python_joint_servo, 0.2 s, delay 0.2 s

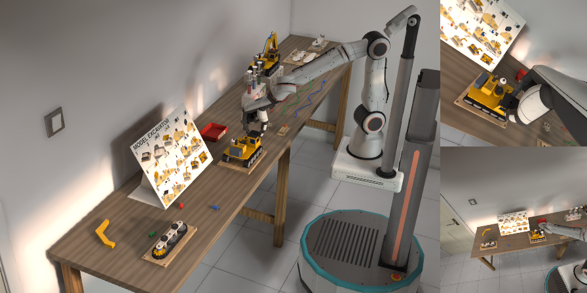R joints -32 -2 119 -49 45 52, 541 225 139, 0 0 -100, 99 -12 0, 25, tips 20 34 177, 21 96 178, 9 64 89, -15 61 80, -31 59 72. Torso joints 426. Base. Camera -134 2365 1447, 31 -79 -53, -93 -37 0
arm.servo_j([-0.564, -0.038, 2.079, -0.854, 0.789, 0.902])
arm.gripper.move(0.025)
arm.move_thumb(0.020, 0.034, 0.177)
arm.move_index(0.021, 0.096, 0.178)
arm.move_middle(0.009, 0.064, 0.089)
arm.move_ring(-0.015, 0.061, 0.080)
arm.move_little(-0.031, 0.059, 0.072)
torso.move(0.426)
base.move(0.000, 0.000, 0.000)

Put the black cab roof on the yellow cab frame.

arm.servo_j([-0.564, -0.037, 2.082, -0.856, 0.786, 0.908])
arm.gripper.move(0.027)
arm.move_thumb(0.020, 0.032, 0.177)
arm.move_index(0.021, 0.099, 0.178)
arm.move_ring(-0.015, 0.061, 0.079)
arm.move_little(-0.030, 0.059, 0.072)
